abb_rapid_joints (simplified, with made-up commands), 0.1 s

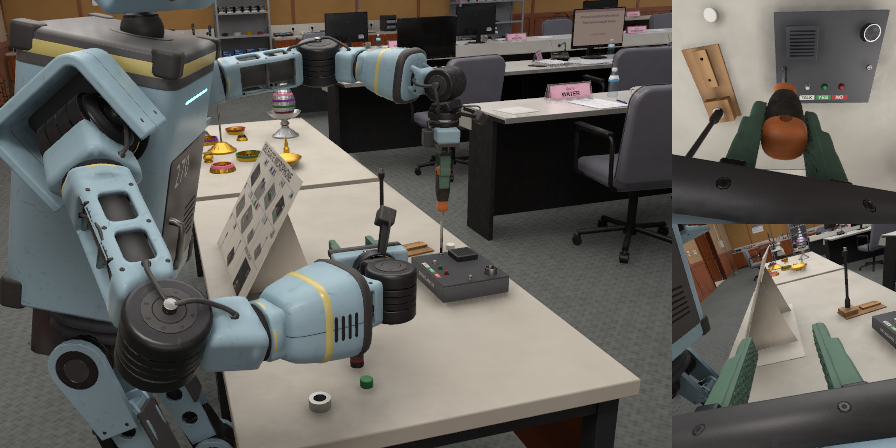R joints 50 51 -52 99 147 -67 -92, 382 -130 220, -24 97 -5, 97 24 0, 50. L joints 111 33 -105 70 -80 82 -142, 582 261 216, -2 0 -100, 5 -100 0, 32. Torso joints 492. Base. Camera 387 -1139 608, -3 94 -33, 100 2 -4
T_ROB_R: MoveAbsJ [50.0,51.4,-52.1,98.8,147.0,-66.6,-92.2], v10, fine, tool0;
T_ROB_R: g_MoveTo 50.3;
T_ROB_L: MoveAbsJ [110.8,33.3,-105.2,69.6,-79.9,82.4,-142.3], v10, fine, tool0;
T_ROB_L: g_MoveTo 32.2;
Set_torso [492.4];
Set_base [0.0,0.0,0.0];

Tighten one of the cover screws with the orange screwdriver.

T_ROB_R: MoveAbsJ [49.9,51.3,-52.2,98.6,147.0,-66.7,-92.3], v10, fine, tool0;
T_ROB_L: MoveAbsJ [111.4,33.4,-105.8,69.5,-79.0,82.2,-120.9], v50, fine, tool0;
T_ROB_L: g_MoveTo 0.7;
Set_base [0.0,0.2,0.0];
